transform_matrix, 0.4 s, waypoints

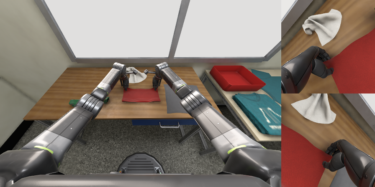R 636 -123 870, -31 -1 -95, 95 3 -31, 31, tips 15 24 124, 21 69 125, 4 70 125, -13 70 121, -27 72 109. L 633 119 871, -31 1 -95, -95 3 31, 31, tips 15 -24 124, 21 -69 125, 4 -69 125, -12 -70 122, -27 -71 109. Base. Head 0 49. Camera 76 0 1444, 65 0 -76, 0 -100 0
right matrix: -0.035 0.949 -0.314 0.636 0.999 0.033 -0.011 -0.123 0.000 -0.315 -0.949 0.870; gripper: 0.031; thumb: 0.015 0.024 0.124; index: 0.021 0.069 0.125; middle: 0.004 0.070 0.125; ring: -0.013 0.070 0.121; little: -0.027 0.072 0.109
left matrix: -0.035 -0.949 -0.312 0.633 -0.999 0.034 0.009 0.119 0.002 0.313 -0.950 0.871; gripper: 0.031; thumb: 0.015 -0.024 0.124; index: 0.021 -0.069 0.125; middle: 0.004 -0.069 0.125; ring: -0.012 -0.070 0.122; little: -0.027 -0.071 0.109
base: 0.000 0.000 0.000
head: -0.001 0.849

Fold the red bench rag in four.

right matrix: -0.035 0.961 -0.274 0.637 0.999 0.033 -0.011 -0.125 -0.002 -0.275 -0.962 0.905; index: 0.021 0.070 0.126
left matrix: -0.034 -0.962 -0.272 0.634 -0.999 0.033 0.009 0.121 0.001 0.272 -0.962 0.905; middle: 0.004 -0.070 0.125; little: -0.027 -0.071 0.110
